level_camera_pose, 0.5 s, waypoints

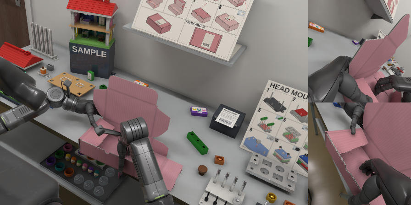R -19 769 713, -6 99 -16, -6 15 99, 82, tips 15 -3 124, 20 96 125, 4 91 124, -12 89 122, -27 89 109. L -91 724 864, 68 30 -66, -69 -2 -72, 96, tips 17 9 123, 21 -105 124, 4 -106 125, -13 -107 122, -28 -102 104. Base. Camera 793, 7 58 81, 99 -13 0
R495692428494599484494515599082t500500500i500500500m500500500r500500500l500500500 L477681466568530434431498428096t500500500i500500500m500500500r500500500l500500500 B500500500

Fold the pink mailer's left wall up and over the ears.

R495695428494598481493519598081t499501500i501497500m500503501l500502500 L477678467568531434431500428095t481495498i500499500l500497498
